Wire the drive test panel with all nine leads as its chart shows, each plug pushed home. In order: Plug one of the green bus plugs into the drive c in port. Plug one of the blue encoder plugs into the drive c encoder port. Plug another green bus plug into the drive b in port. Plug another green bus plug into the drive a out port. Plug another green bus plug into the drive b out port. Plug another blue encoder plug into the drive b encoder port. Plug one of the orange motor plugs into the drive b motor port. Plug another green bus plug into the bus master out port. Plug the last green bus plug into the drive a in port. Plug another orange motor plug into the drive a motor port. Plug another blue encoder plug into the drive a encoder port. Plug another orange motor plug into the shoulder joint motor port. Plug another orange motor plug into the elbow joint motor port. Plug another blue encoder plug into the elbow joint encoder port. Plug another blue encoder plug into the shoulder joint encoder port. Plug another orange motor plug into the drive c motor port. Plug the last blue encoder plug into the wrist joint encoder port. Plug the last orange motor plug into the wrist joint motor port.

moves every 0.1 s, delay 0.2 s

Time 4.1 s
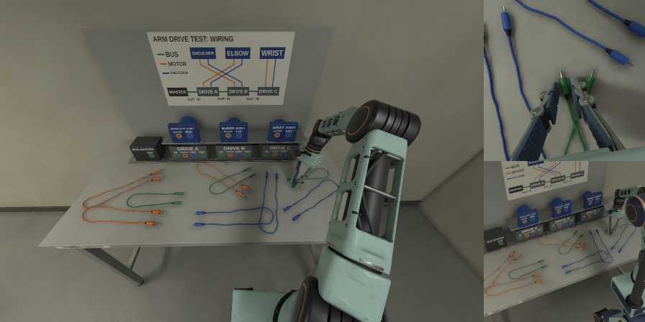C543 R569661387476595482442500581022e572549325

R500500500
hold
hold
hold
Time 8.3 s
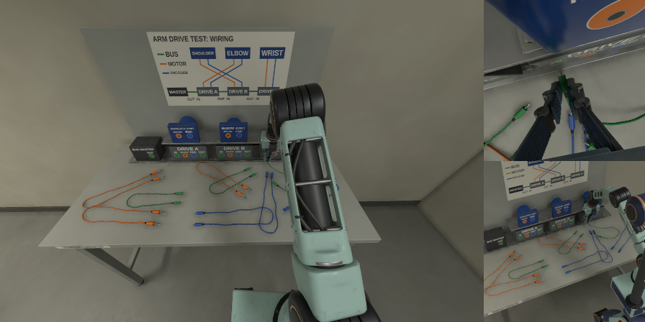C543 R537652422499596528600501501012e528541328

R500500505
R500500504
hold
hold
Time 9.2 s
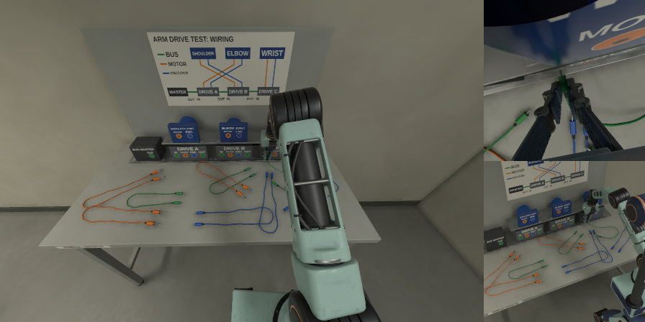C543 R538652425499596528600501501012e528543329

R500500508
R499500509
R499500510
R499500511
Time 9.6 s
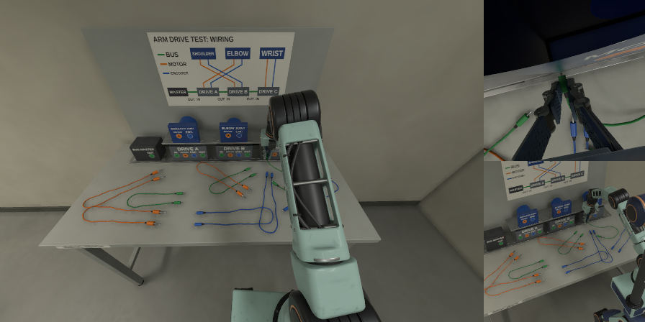C543 R538652427499596527600501501012e529545331

hold
hold
R500499503
R500499500
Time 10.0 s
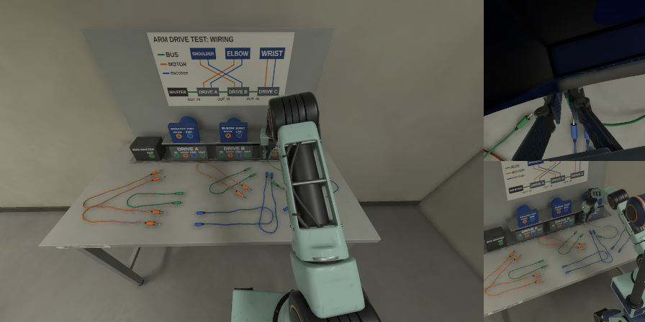C543 R538652428499596526600501501012e529546332

R500499499
hold
hold
R500500499500500500510
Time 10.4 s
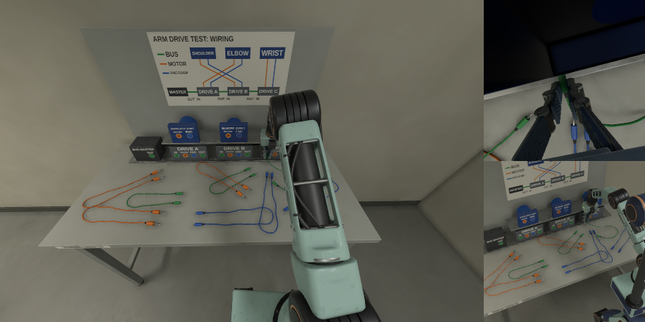C543 R538652427499596528600501501012e529544330

hold
hold
hold
R500497497
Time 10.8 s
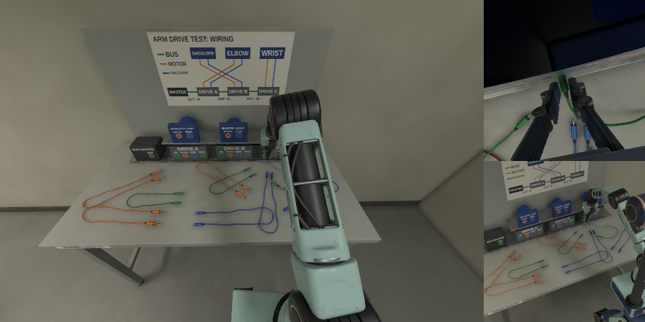C543 R538652427499596528600501501022e529544330

R500492491
R502485480500498499500
R506480467499493498500
R509478456497484498500
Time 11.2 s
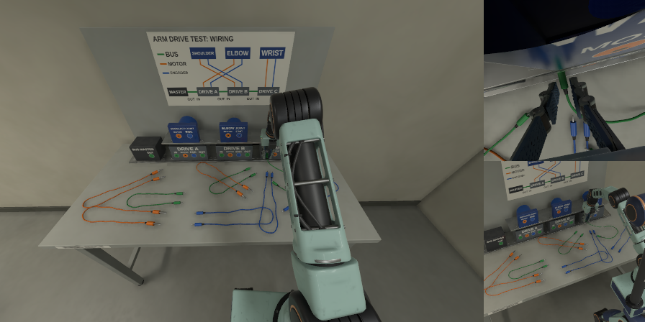C543 R538650425499596528600501501022e529542328

R512479449494473497500
R514482447492464495500
R514486448492459496500
R513491451493458497500
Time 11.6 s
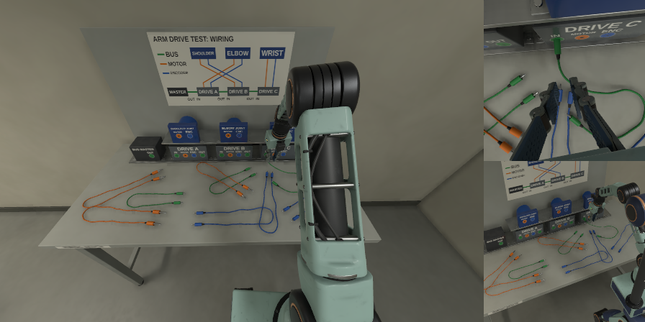C543 R541642407496597525597497525022e534527316

R514493453494457499500
R514495455494457500500
R515497456495457501500
R514499455496457503500e516494486
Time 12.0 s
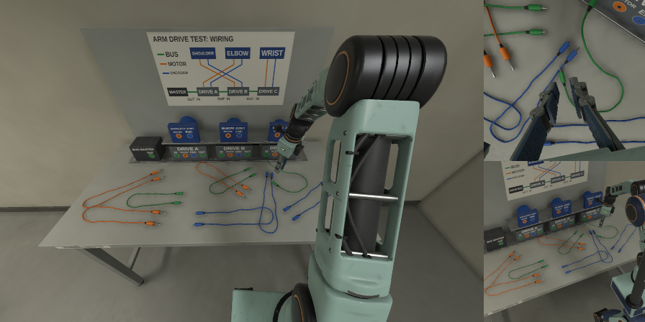C543 R547637386490599512563497577022e544519305

R514501455496457505500e515496488
R515506454497457506500e516497489
R517510453498458507500
R516517454499462508500
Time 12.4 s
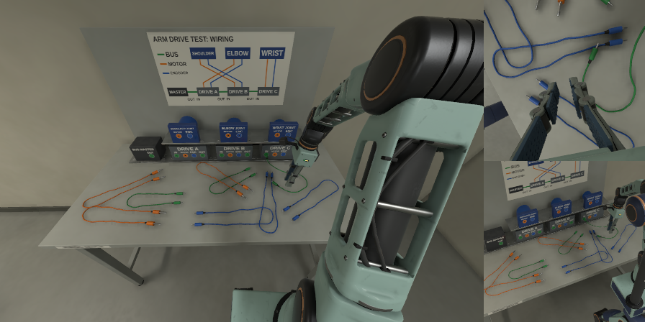C543 R553636366483598498503503600022e552516298

R513525459499471507500
R509527470499481504500
R505522485500492502500
R502514495
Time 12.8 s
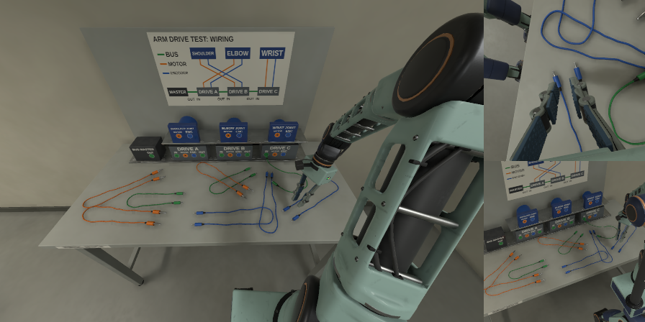C543 R560644346477596486450501587022e559516295

R500507499
hold
hold
hold
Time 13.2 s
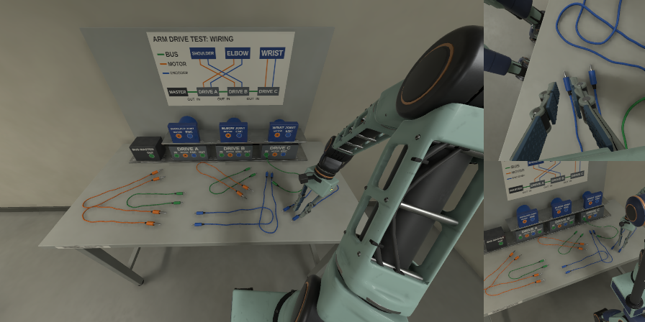C543 R561650342476596484444500583022e562518297

R502514503
R502526505499500500500
R501520503
R500506501
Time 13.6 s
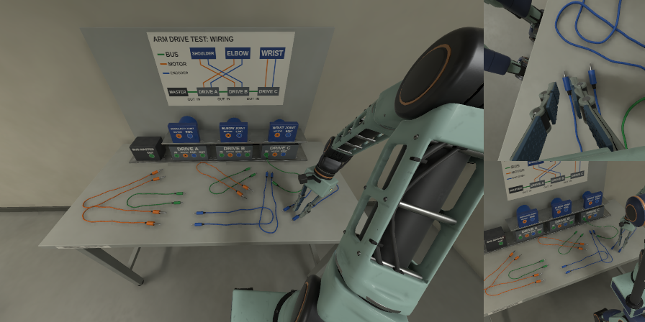C543 R561652343476596484444500583022e564519299

hold
hold
hold
R500502499
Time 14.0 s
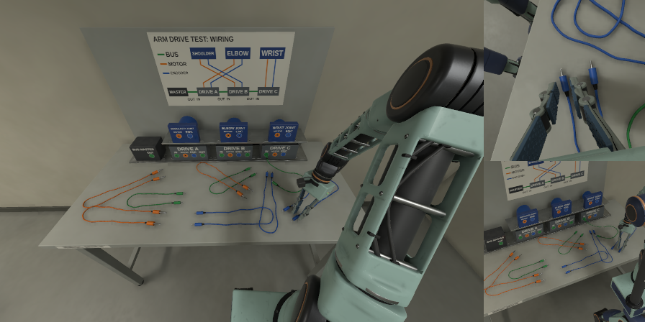C543 R561658344476596483444501583022e565522302

R500505500
R500506500501499500500
R500505500
R500505499
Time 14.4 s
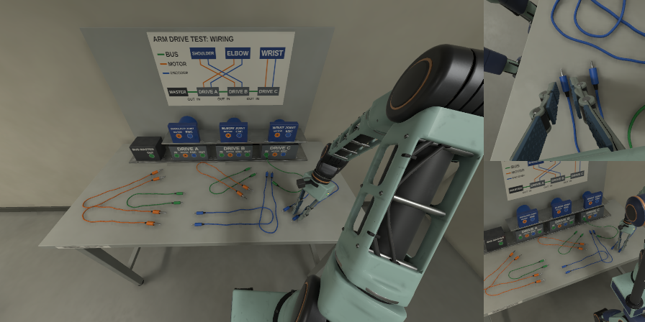C543 R561659343476596483444501583022e566523303

R500506500
R500506500
R500506500
R500505500500500500478
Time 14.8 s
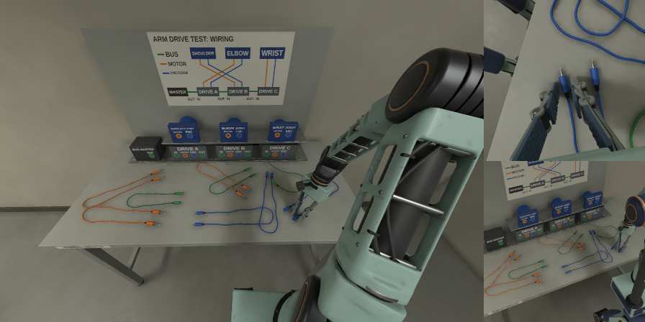C543 R561661343476596484443500582022e566524304

R500500500
hold
hold
hold
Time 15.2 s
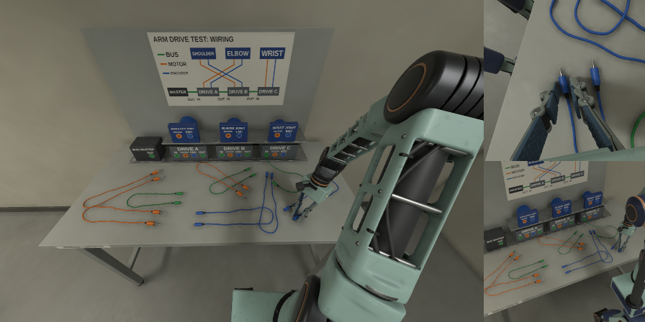C543 R561662343476596484443500582016e567524304

hold
hold
R500492500
R500482502
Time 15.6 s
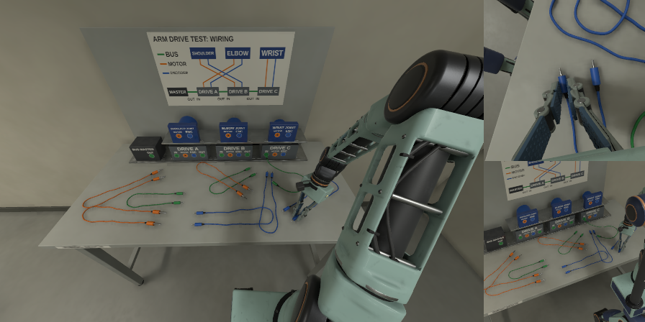C543 R561662343476596484443500582012e567524304

R500468508500501500500
R500459517500505499500
R501459531499518496500
R501467543499531493500
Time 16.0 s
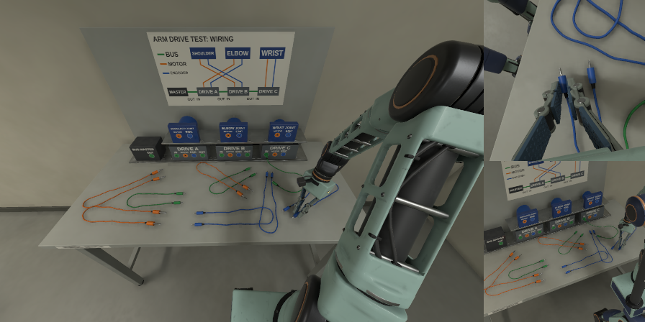C543 R561654345476596484444500583012e564521300

R500477549500539492500
R500486548501542492500
R501493547502543494500
R500497546503544495500
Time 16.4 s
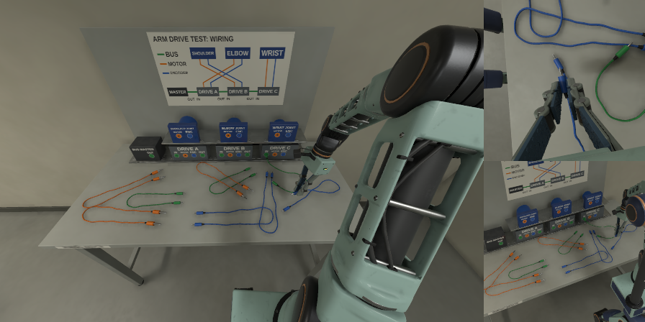C543 R562639361480598492481504598012e558518299

R500500544504544497500
R500502544505544498500
R500505543505543499500
R500507544506543501500
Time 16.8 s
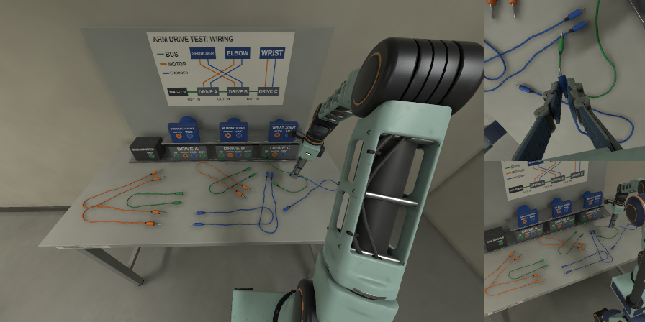C543 R562637381487599506546501589012e552521306

R500511547507544502500
R500516548507542503500
R499522547507536504500
R500525541506527504500
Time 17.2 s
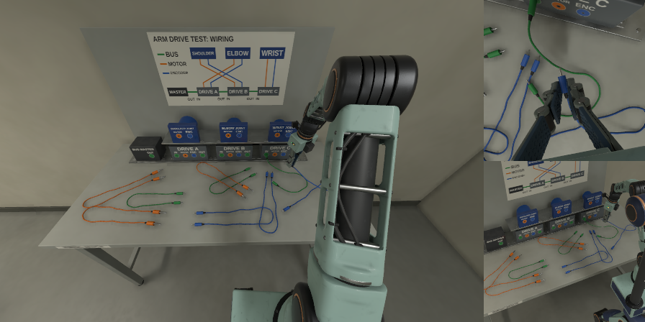C543 R562640401495598519591497542012e546527315

R500522529504515502500
R500517516
R500509506
hold
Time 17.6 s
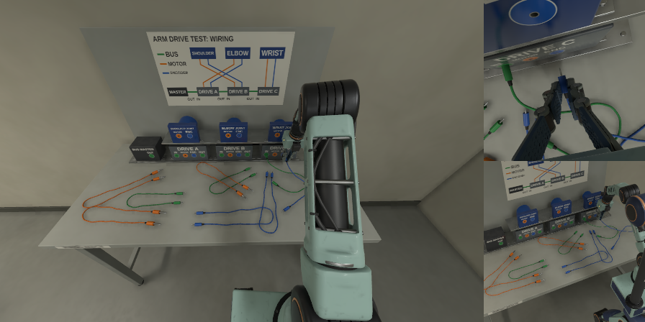C543 R562650418499596527600500502012e541539326

hold
R500499504501501500500
R500499509
R500500510500501500500
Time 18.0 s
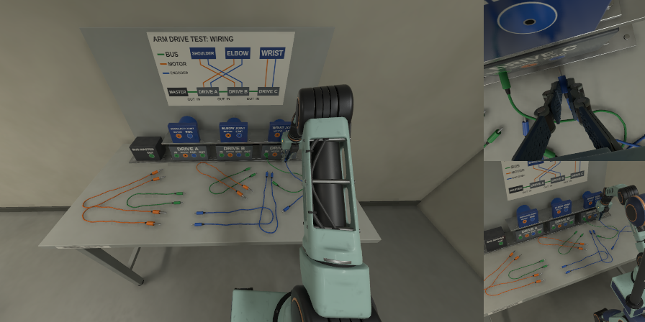C543 R562652420500596528600500501012e541541328

R500500509
R500500508
R500500506
hold
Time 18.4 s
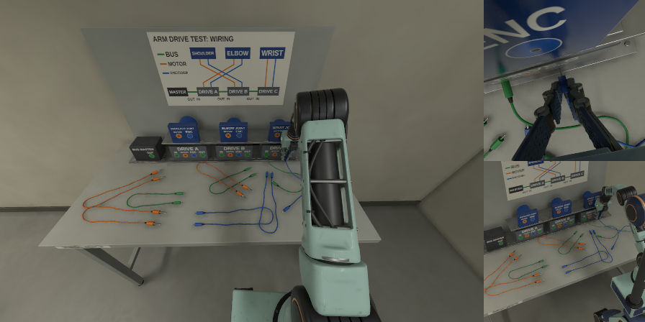C543 R562652424500596528600500500012e541543330

hold
R500500505
R500500508
R500500510
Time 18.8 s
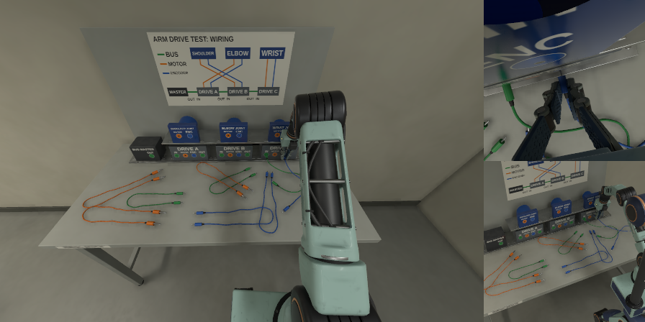C543 R562652425500596528600500500012e541544331

R500500508
R500500509
R500500510
R500500511
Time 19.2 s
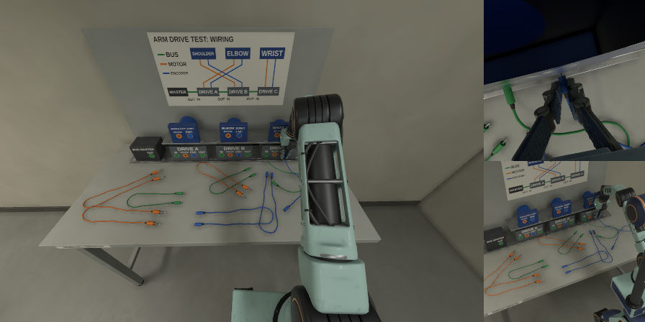C543 R562652427500596527600500500012e541546332

R500500510
hold
R500500508
R500500504
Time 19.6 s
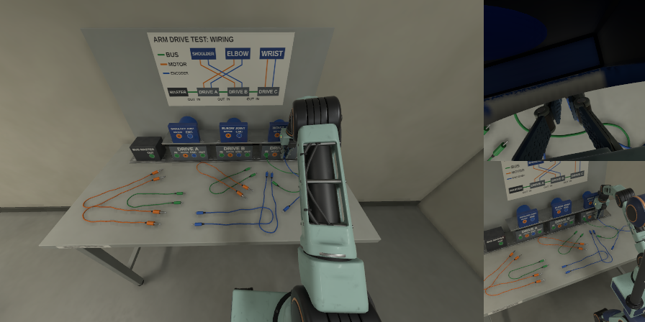C543 R562652429500597526600500500012e541548334

R500499501e497495497
R500499500e497496498
Re498498499
hold
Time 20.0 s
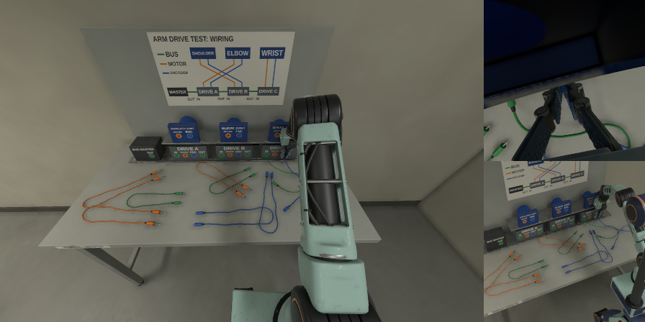C543 R562652428500596528600500500012e541547332

hold
R500499500501500500510
hold
R500500500
hold
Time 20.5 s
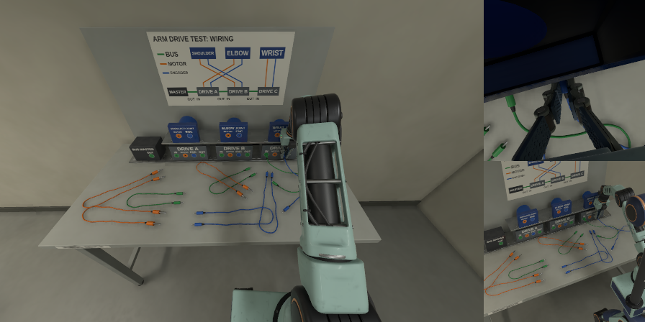C543 R562652428500596528600500500014e540546332

R500498497
R499492492
R493484484499503500500
R484477474498508501500
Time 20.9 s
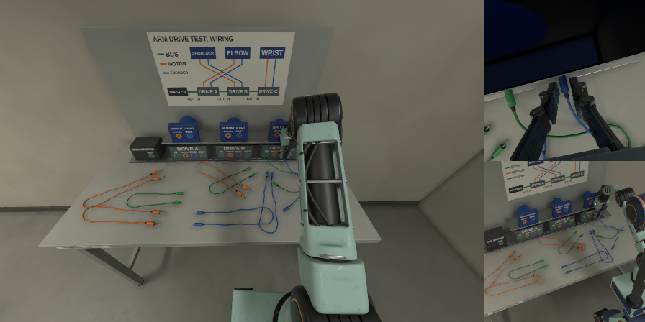C543 R562652427500596529600500500022e540546331

R474475469498516501500
R464479469498525500500
R456486473498530500500
R453491477498532500500
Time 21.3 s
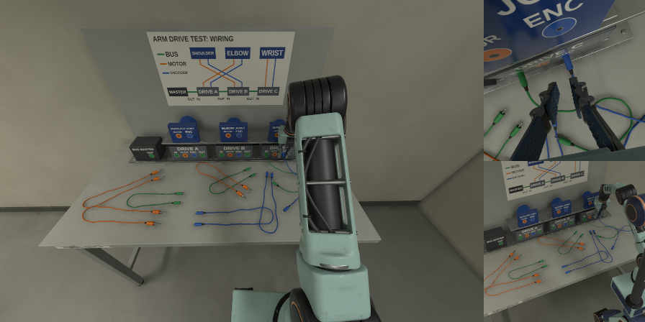C543 R555643418502596527599501487022e533535323

R452497480499533499500
R452503482500532498500
R453509484501530498500
R457515487502526499500
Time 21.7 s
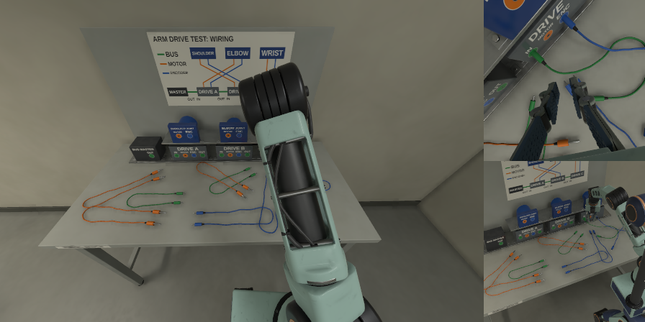C543 R535638407514597522582501443022e512531315

R467520491501517499500
R482519496500508499500
R493513499
hold
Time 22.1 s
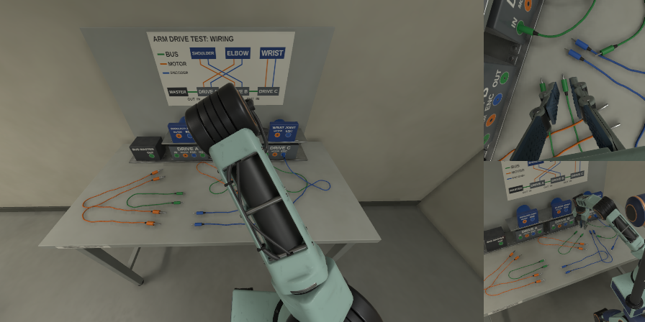C543 R517644401524596516556500417022e494538311

hold
hold
R503508503
R506515505500500501500
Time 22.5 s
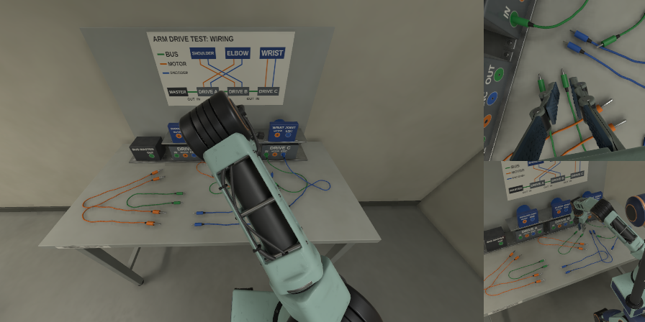C543 R515648401524596516554500416022e492540312

R508519506
R507518505
R504519503500501500500
R501520501
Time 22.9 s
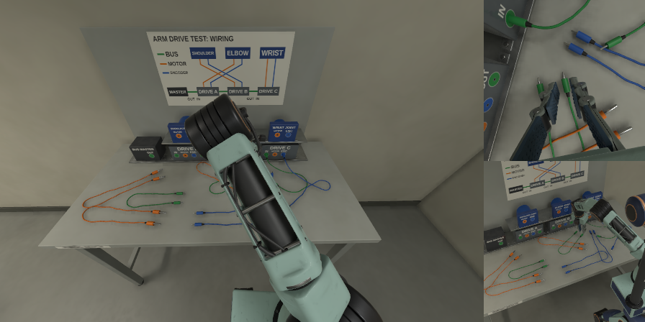C543 R517653403524596516554500416022e493543315

R500516501e496509504
R500510500500500500497e496506502
R498504498e497502499
R496501497e498499497
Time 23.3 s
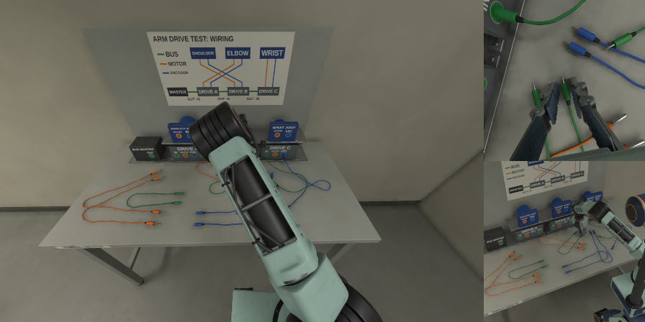C543 R518661403524596515553500415022e493548319

R493500495e497498496
R492500495e496498495
R495500497e497499497
Re499499499
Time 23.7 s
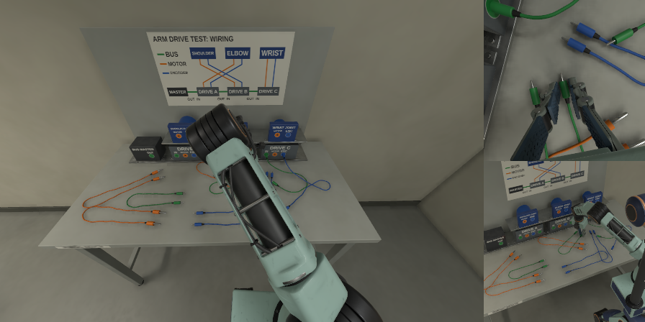C543 R517662402524596515554500416019e491548318

hold
hold
R499502500500500500481
hold
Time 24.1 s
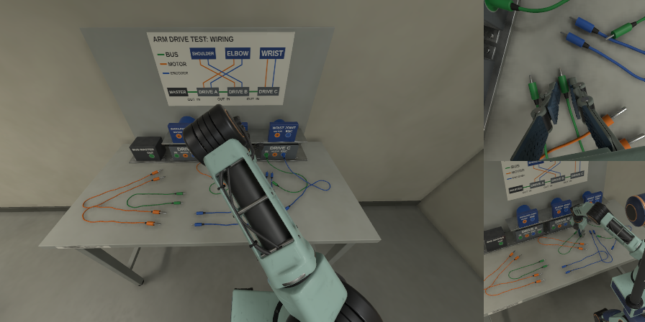C543 R515662402524596515554500416019e490548317

R499503500
hold
hold
R500502500
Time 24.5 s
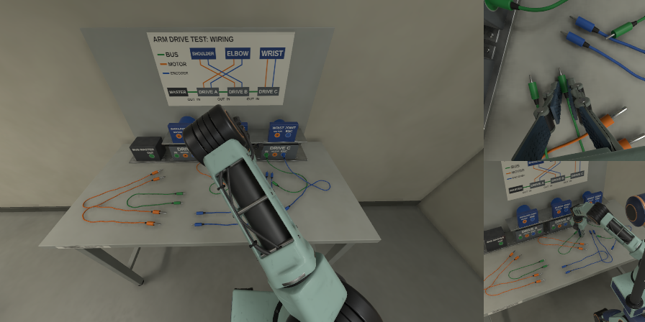C543 R515662402524596515553500416012e490548317

hold
hold
R500493500
R498482500500499500500
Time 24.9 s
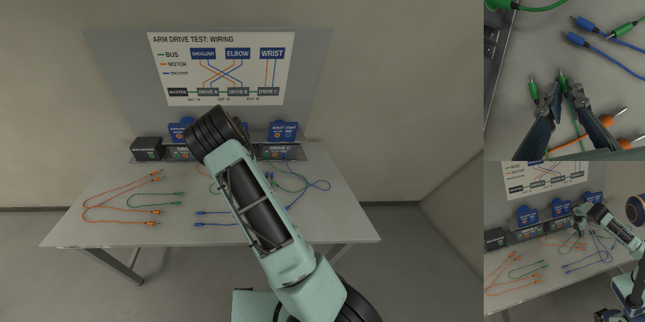C543 R515662402524596515553500416012e490548317

R490466502500495501500
R479457505499489501500
R461461508498477501500
R445473510498464501500
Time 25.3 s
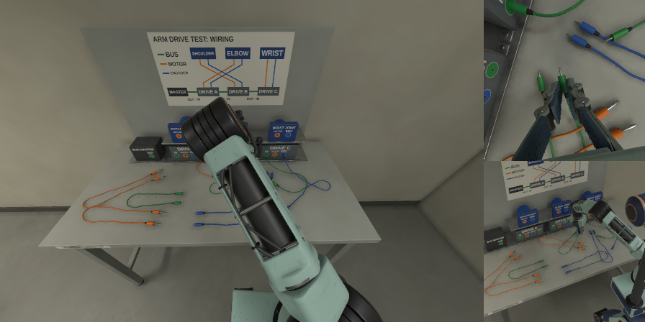C543 R512652402522596517558501419012e491544314

R440488513499457501500
R440501516500455501500
R450515522502460500500
R461525526503467500500
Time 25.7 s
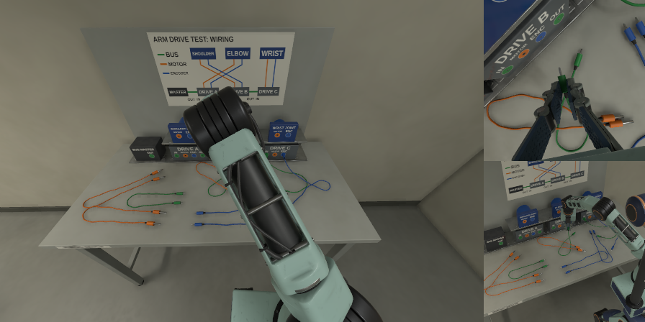C543 R489642407510597523592500461012e494538312

R479525521503481501500
R494518514
R500510507501499501500e498510505
hold
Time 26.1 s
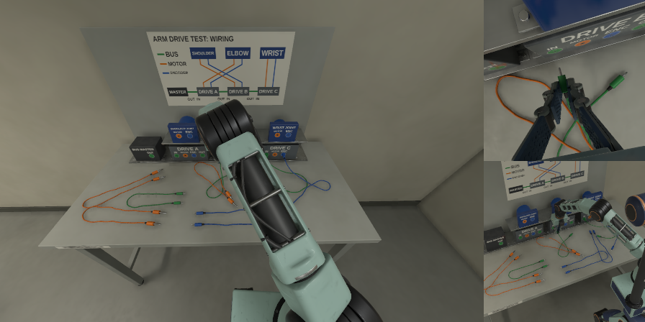C543 R475651416500596528600500500012e495546319

hold
R500499500
hold
R500500501
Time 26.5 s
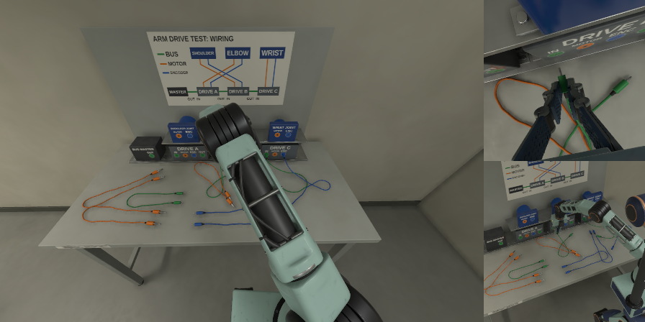C543 R475653418500596529600500501012e495548320

R500499507499501500500
R500498513
R500499514
R500500510
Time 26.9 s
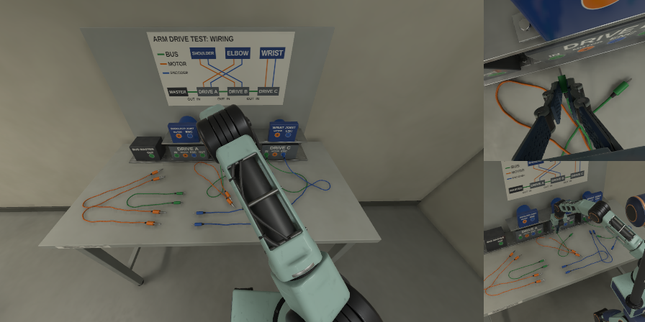C543 R475652420500596528600500500012e495549321

R500500508
R499500507
R500500504
hold
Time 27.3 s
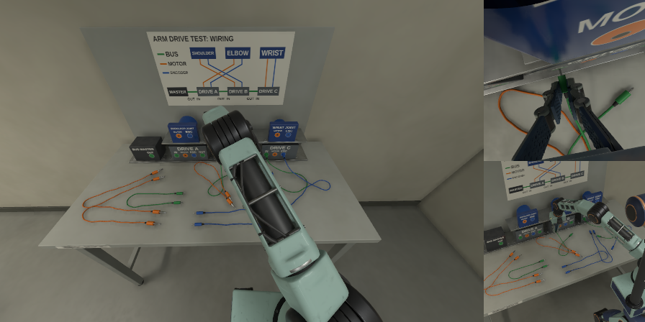C543 R475652424500596527600500500012e496554325

hold
R500500505
R500500507
R500500508
R500500508
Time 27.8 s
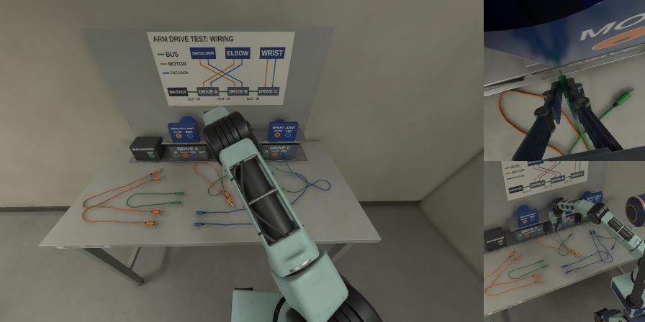C543 R475652424500596527600500500012e496555326

R500500509
R500500510
R500500510
R500500509
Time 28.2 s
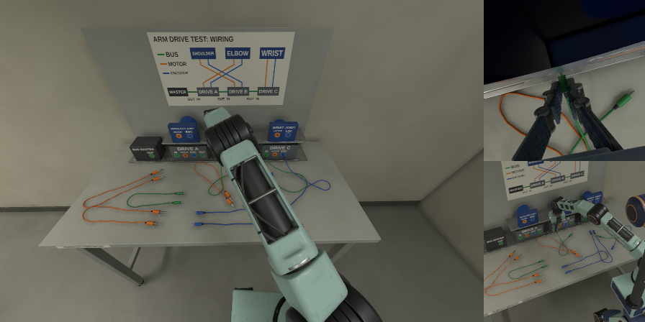C543 R475652426500597526600500500012e496557327

hold
hold
R500500504
R500500500
